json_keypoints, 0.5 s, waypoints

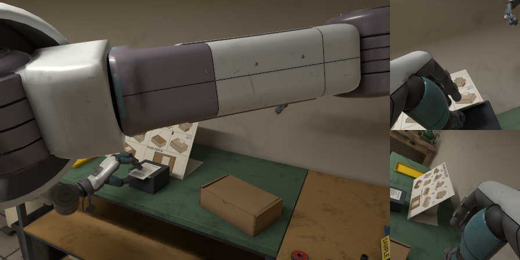R 820 -180 1211, 6 24 -97, 21 95 24, 43, tips 21 26 153, 30 90 155, 6 90 155. L 574 205 924, 90 -19 -38, -40 -7 -91, 19, tips 21 -39 153, 30 -78 154, 6 -79 154. Base. Camera -109 -595 1470, 74 58 -34, 62 -78 3
{"right": {"points": [813.7, -208.7, 1327.4, 813.7, -210.2, 1203.3, 827.2, -150.1, 1218.8], "thumb": [21.3, 25.9, 153.3], "index": [30.2, 89.7, 154.8], "middle": [5.6, 89.8, 154.7]}, "left": {"points": [465.9, 228.0, 969.6, 566.4, 203.6, 905.8, 582.3, 206.4, 941.8], "thumb": [21.5, -38.6, 153.1], "index": [29.9, -77.9, 154.3], "middle": [5.9, -78.9, 154.3]}, "base": [0.0, 0.0, 0.000]}

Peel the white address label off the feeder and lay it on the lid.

{"right": {"points": [813.7, -208.7, 1327.5, 813.7, -209.8, 1203.5, 827.1, -150.4, 1218.8], "thumb": [21.2, 25.9, 153.3], "index": [30.7, 90.0, 154.5], "middle": [5.9, 89.1, 154.6]}, "left": {"points": [465.5, 227.7, 969.9, 568.4, 203.8, 911.3, 579.6, 205.8, 936.6], "thumb": [21.6, -40.3, 153.1], "index": [29.9, -69.0, 154.4], "middle": [5.9, -68.8, 154.4]}, "base": [0.0, -0.1, 0.000]}
